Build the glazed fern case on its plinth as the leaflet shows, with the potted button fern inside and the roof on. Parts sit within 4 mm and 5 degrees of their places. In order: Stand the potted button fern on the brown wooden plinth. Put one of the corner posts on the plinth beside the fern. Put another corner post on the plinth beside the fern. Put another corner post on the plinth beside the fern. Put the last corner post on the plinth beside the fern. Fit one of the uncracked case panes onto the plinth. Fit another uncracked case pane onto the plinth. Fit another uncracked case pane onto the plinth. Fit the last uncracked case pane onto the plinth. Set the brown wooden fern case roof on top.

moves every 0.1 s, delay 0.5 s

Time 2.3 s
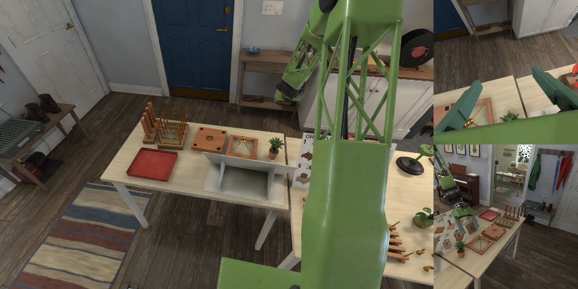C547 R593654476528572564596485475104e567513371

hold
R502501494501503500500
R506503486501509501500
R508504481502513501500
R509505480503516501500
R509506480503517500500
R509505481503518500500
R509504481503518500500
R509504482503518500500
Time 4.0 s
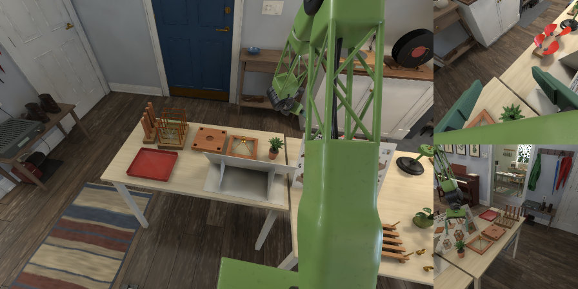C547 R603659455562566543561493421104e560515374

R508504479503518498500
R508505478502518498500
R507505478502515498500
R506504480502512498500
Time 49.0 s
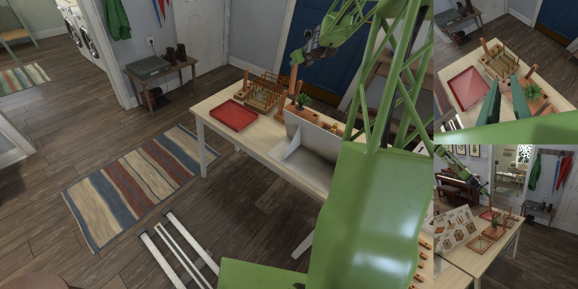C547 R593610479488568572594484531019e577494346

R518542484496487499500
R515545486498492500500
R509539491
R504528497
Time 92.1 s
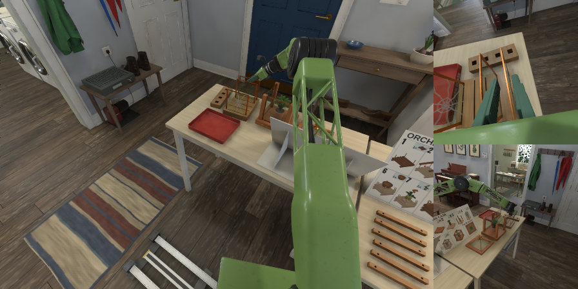C547 R548659535436568535548500588025e574570408

hold
hold
hold
hold
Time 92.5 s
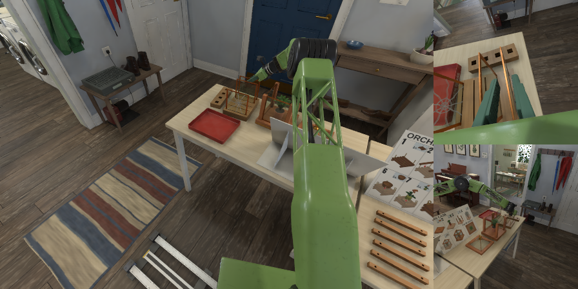C547 R548659535436568536548500588017e573570408

hold
hold
hold
R500484500
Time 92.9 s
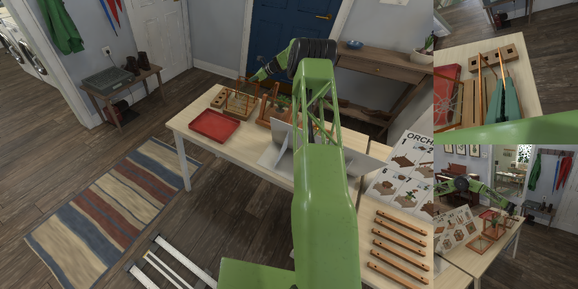C547 R548659535436568535548500588003e573570408

R501467500
R504452495
R509449491
R514448486500501500500
R518449484
R520450481500501500500
R521451480500502500500
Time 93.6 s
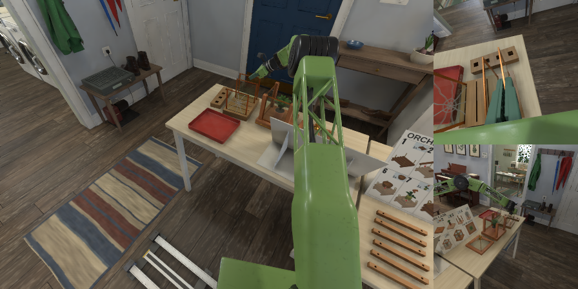C547 R548650535436568536548500588002e574563405

R522452478500502500500
R525456477500502500500
R529466473500504500500
R533477468499505500500
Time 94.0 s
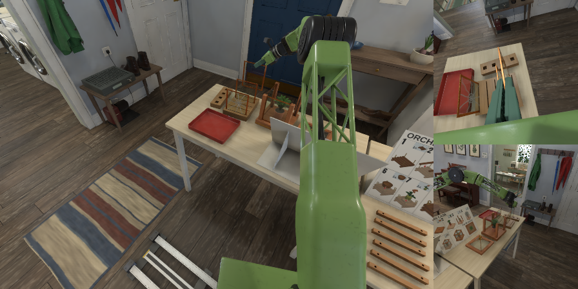C547 R554628529437568536549500587002e577547396

R537489464499504500500
R540500463500503500500
R540505461500502500500
R539506462500502500500
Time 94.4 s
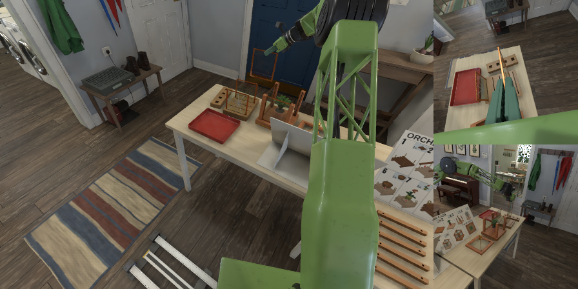C547 R565609519438568539553499585002e581531384

R533506468
R525505476
R513503487499500500500
hold
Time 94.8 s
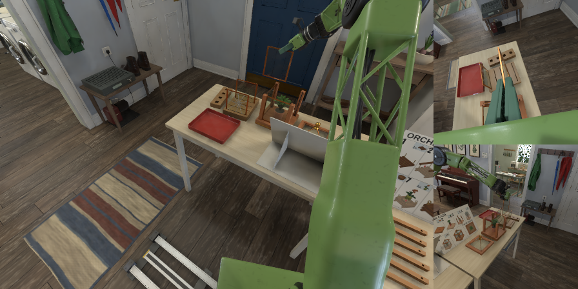C547 R581606503440568543558499581002e589519372

hold
hold
R505502508
R510503515
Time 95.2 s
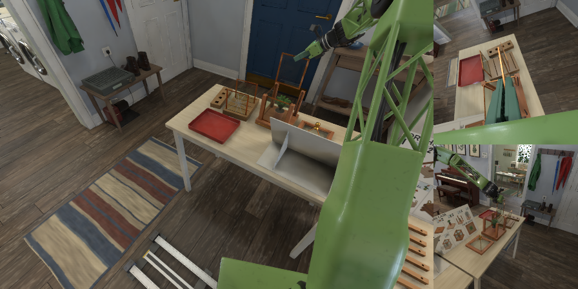C547 R593608491441568544559500581002e594515365

R511505516
R508504511
R505504507
R503507505
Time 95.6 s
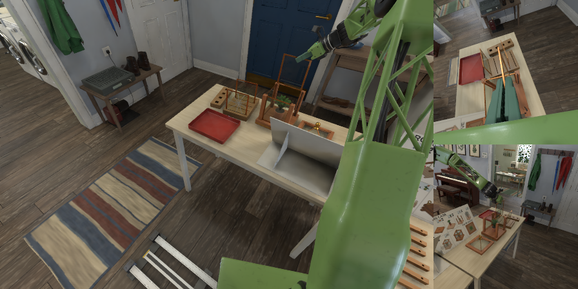C547 R594608491441568543559500581002e595516366

R501508502
R500508500
R500505500
R500501500
